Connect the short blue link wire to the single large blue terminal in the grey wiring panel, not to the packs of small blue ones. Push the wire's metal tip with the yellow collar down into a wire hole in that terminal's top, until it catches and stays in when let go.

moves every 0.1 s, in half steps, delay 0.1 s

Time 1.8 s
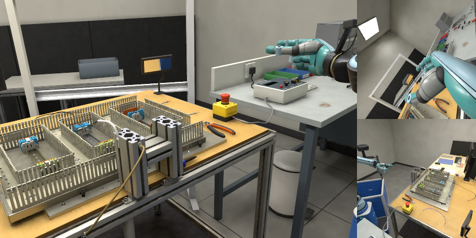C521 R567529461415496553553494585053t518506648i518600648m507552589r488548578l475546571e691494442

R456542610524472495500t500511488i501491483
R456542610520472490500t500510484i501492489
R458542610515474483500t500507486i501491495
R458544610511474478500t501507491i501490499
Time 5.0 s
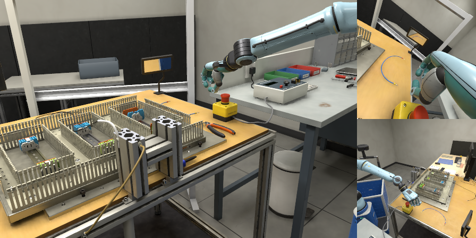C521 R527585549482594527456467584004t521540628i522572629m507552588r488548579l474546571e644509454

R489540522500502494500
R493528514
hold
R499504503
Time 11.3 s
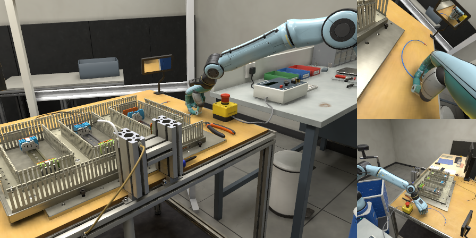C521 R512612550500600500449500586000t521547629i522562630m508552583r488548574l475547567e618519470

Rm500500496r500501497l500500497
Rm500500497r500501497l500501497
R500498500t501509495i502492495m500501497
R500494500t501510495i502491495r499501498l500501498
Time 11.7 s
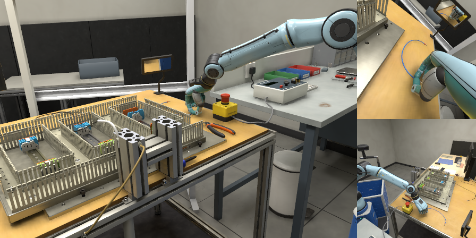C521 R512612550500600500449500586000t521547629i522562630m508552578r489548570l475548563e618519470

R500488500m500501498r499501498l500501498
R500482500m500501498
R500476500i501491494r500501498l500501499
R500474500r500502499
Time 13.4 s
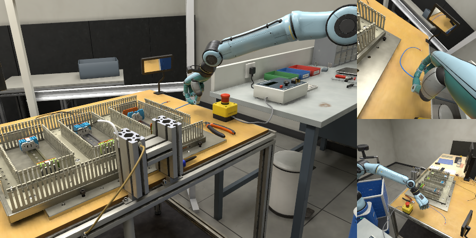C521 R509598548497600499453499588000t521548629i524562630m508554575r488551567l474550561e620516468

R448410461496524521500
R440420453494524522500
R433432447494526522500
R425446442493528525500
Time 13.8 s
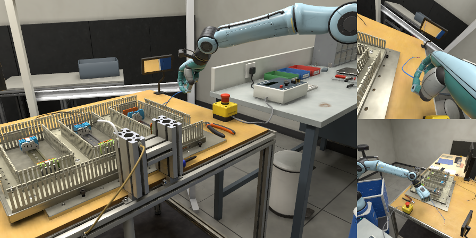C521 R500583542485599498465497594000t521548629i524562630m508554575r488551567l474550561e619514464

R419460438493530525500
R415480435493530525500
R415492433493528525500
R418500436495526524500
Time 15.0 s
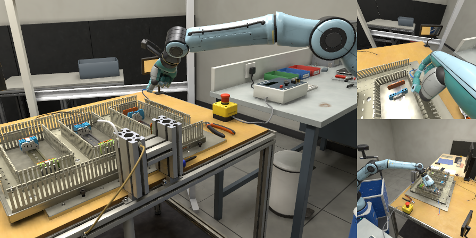C521 R468576518454589501503500600000t521548629i524562630m508554575r488551567l474550561e601523456

hold
hold
R488502492501504504500
R472504485501510508500
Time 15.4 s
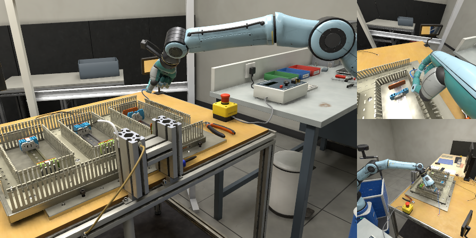C521 R467576518454589502504500600000t521548629i524562630m508554575r488551567l474550561e601523456

R454510476503518514500
R440514470503526518500
R430516466504530520500
R429522462504530520500
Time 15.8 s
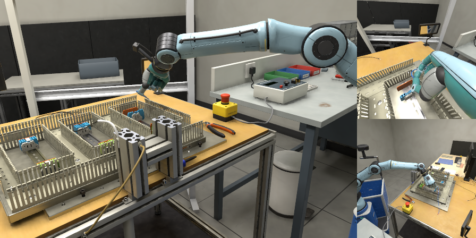C521 R459577514447585508515500599000t521548629i524562630m508554575r488551567l474550561e595528454

R435528466504528520500
R446534468504522516500
R460538475503516512500
R473536481503510507500
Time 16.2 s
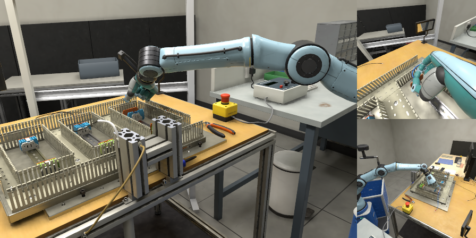C521 R448582509441579519530500595000t521548629i524562630m508554575r488551567l474550561e584538450

R485528489502506506500
R491520493501504504500
R497510497
hold
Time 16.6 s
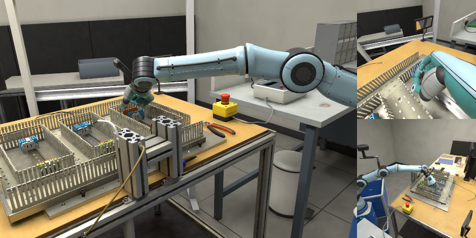C521 R445587507439576522534500594000t521548629i524562630m508554575r488551567l474550561e580543449

hold
R500500500
hold
hold
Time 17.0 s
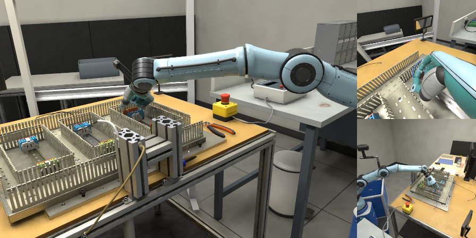C521 R445587507439576522534500594000t521548629i524562630m508554575r488551567l474550561e580543448

hold
hold
hold
R503502501
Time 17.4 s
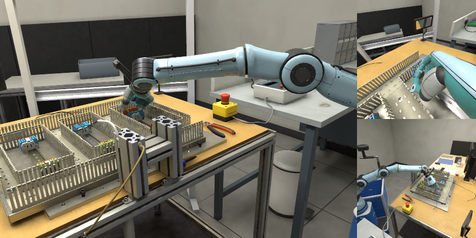C521 R445587507439576522534500594000t521548629i524562630m508554575r488551567l474550561e580544448

R503506501
R503508503497500499500
R501508502
R501506502
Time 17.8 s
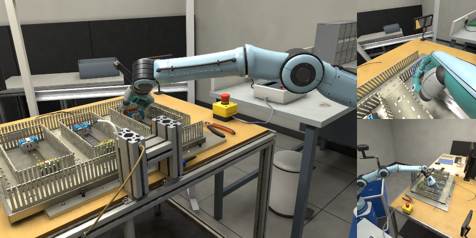C521 R445588507439577522534500594000t521548629i524562630m508554575r488551567l474550561e580544449

R500506500500500500500
R502504499
R503504497
hold
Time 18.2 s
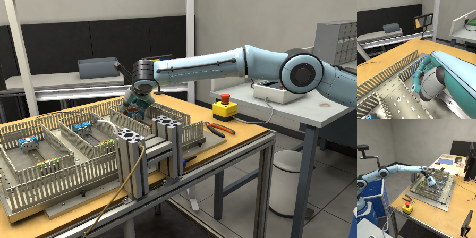C521 R445589507440577521534501594000t521548629i524562630m508554575r488551567l474550561e580544449

R504500499
R506498498
R509496496
R511494496
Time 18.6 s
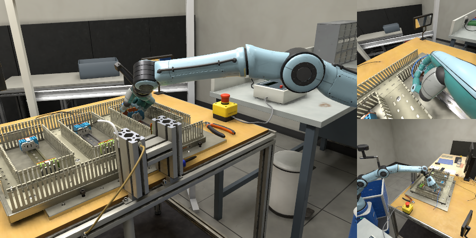C521 R446589507440577521534501594000t521548629i524562630m508554575r488551567l474550561e580543449

R511496496
R511498496
R511500496
R511502496
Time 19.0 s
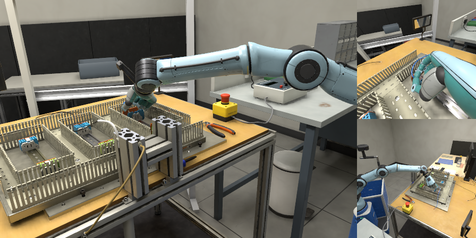C521 R447588506439577521534501594000t521548629i524562630m508554575r488551567l474550561e582541448

R509504496
R506508498
R503510501
R501510502
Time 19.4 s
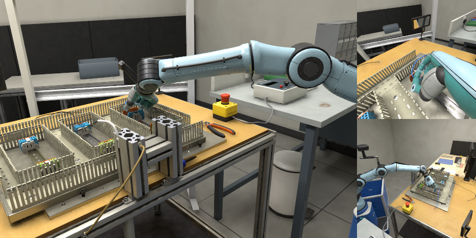C521 R449588505439576522534501594000t521548629i524562630m508554575r488551567l474550561e584540448

hold
hold
hold
R500512500t501512494i501489494
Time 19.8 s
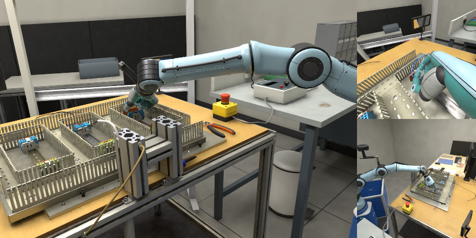C521 R449589506439577521534501594000t521548629i524562630m508554575r488551567l474550561e584540448

R500516500t502517490i502484490
R500522500t502519488i503483488
R501526502i503483488
R501530502
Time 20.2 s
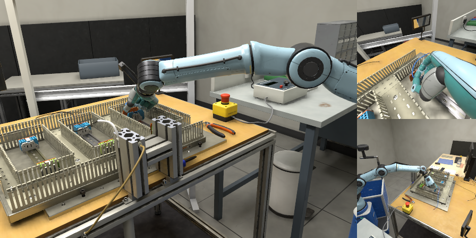C521 R449589505439576522534501594000t521548628i523561630m508554575r488551567l474550561e584540448

R501532502
R501534502
R499530503
hold
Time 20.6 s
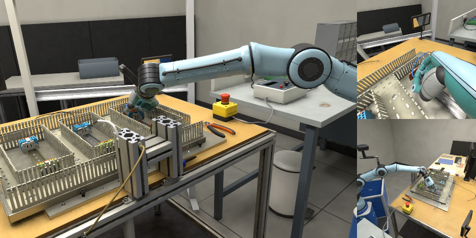C521 R449591505439576522534501594000t521548628i523561629m508554575r488551567l474550561e584540448

hold
R498518501
R498510501
R498502501
R499496503
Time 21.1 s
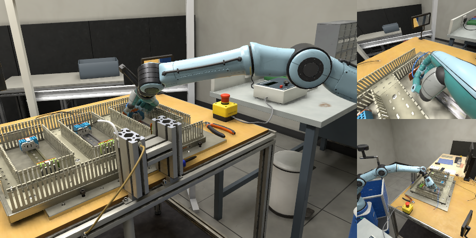C521 R449591505439576522534501594000t521548628i523561629m508554575r488551567l474550561e584540448

R499494503
R500490500
R500492500t502517490i503484490m500500499
Rt502514492i503487492r500501499l500500499
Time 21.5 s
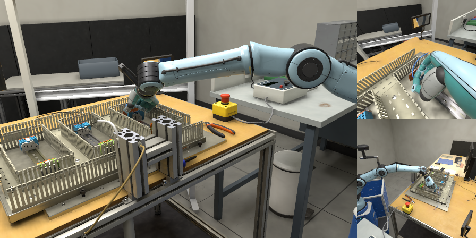C521 R449590506440577521534501594000t521548629i523562630m508554575r488551567l474550561e583540448

Rt502516490i503486490
Rt503518489i504484489
Rt503519487i504482487
hold
Rt503517489i504485489m500500501r500499501l500500501
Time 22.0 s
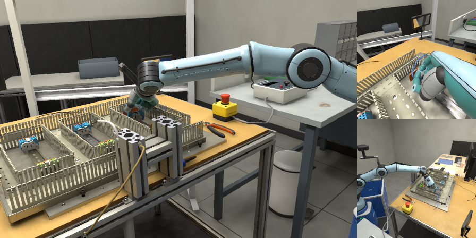C521 R449590506440577521534501594000t521548629i523562630m508554574r488552566l474550560e584540448

R500500500t501506494i501496494m500499506r500497504l500499502
R500502500t500494498i499508498m500499510r500498506l501498505
Rt500489500i499512500m500499508r500498507l501498506
R500502500t500488501i498512501
Rt500493501i499506501m500500503
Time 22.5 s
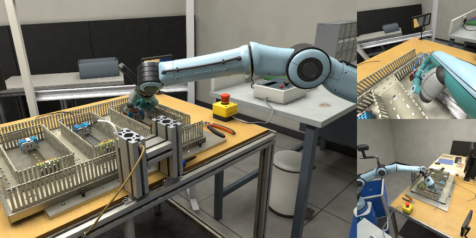C521 R449590506439577522534501594000t521544627i522568628m508552583r488549572l474548565e583540448

R502500499t500498500r500500502l500500502
R506490498i500499500m499500503r500500502
R511480496t500501500r500500502l500500502
R516470496499498498500m500500502r500500502l501500502
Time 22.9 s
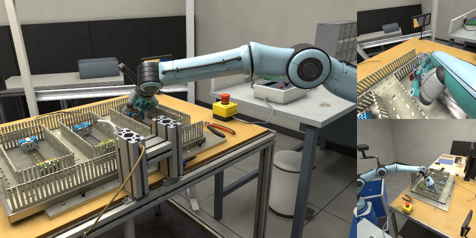C521 R449590506440577521534501594008t521537628i521575629m508552586r488548576l474547568e584540448

R522460495500494494500r500500502
R528450495498490490500r500499502l501500501
R535438495497486486500l500499501
R541430494495482483500
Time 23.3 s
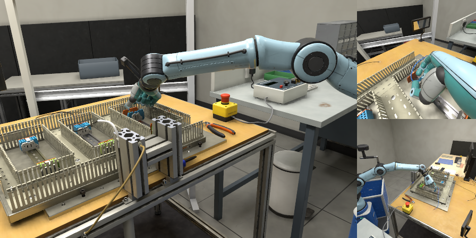C521 R452584505441578520531500595007t521538628i521574629m508552588r488548578l475547570e587536447

R545424495496480480500
R549418493495478478500
R547426494495478478500
R541432494496480480500
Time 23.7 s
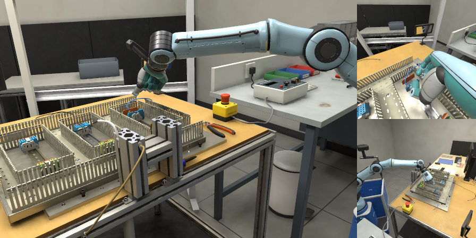C521 R460572503448585511521499598007t521538628i521574629m508552588r488547579l474546571e594527448

R533446495496484484500
R525458497497488488500
R516472498497492493500
hold
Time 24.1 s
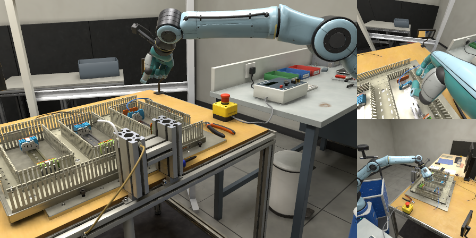C521 R467562502456590505510500599007t521538628i521574629m508552588r488547579l474546571e599522449

hold
hold
hold
hold
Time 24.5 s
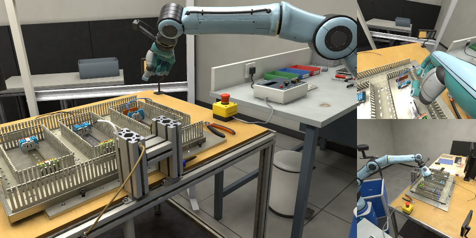C521 R468560502458590503509501600007t521538628i521574629m508552588r488547579l474546571e599522449

hold
hold
hold
hold
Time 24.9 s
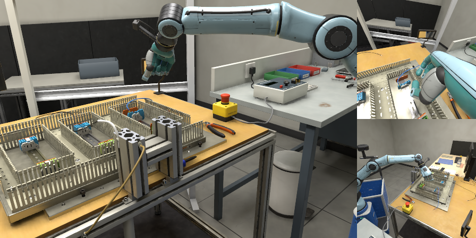C521 R468560502457590503509501600007t521538628i521574629m508552588r488547579l474546571e599522449

hold
hold
hold
hold
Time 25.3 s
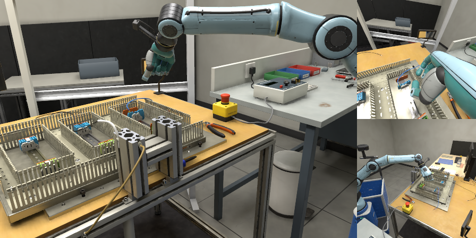C521 R468560502457590503509501600007t521538628i521574629m508552588r488547579l474546571e599522449

done
